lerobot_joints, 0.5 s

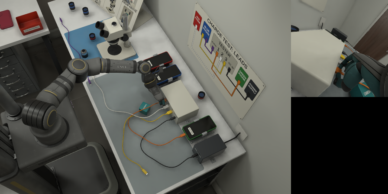R joints -47 98 -74 62 42 60 104, 593 -10 39, 22 -14 -97, -9 -99 12, 4, tips 12 28 90, 15 51 93, 5 38 53. Torso joints 584. Base. Camera 216 -598 1300, 22 45 -87, 90 -43 0
{"j1.pos": -47.4, "j2.pos": 98.4, "j3.pos": -74.3, "j4.pos": 61.7, "j5.pos": 41.8, "j6.pos": 60.1, "j7.pos": 104.3, "grip.pos": 5, "thumb_x.pos": 11.8, "thumb_y.pos": 27.9, "thumb_z.pos": 89.8, "index_x.pos": 14.7, "index_y.pos": 51.3, "index_z.pos": 92.8, "middle_x.pos": 5.2, "middle_y.pos": 37.8, "middle_z.pos": 52.9, "t1.pos": 583.6, "forward.pos": 0.0, "left.pos": 0.0, "turn_left.pos": 0.0}

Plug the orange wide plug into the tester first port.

{"j1.pos": -48.1, "j2.pos": 101.1, "j3.pos": -76.3, "j4.pos": 59.4, "j5.pos": 39.3, "j6.pos": 62.0, "j7.pos": 107.4, "grip.pos": 6, "thumb_x.pos": 12.1, "thumb_y.pos": 26.8, "thumb_z.pos": 89.9, "index_x.pos": 14.7, "index_y.pos": 52.3, "index_z.pos": 93.1, "middle_x.pos": 5.2, "middle_y.pos": 37.8, "middle_z.pos": 53.0, "t1.pos": 583.6, "forward.pos": 0.2, "left.pos": 0.0, "turn_left.pos": 0.0}
